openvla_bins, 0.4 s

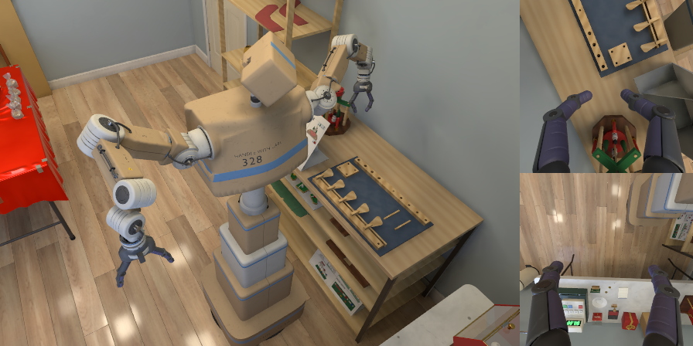R -320 275 1050, -2 69 72, 86 -36 37, 126, tips 0 -74 146, 0 74 147. L 505 -317 1862, 6 87 49, -98 13 -12, 43, tips 0 30 145, 0 -29 146. Base. Camera 1417, 2 -70 -72

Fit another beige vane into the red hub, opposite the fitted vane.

128 128 128 128 128 128 255 128 128 128 128 128 128 128 183 94 128 155 156 87 128 128 128 128 128 128 128 128 128
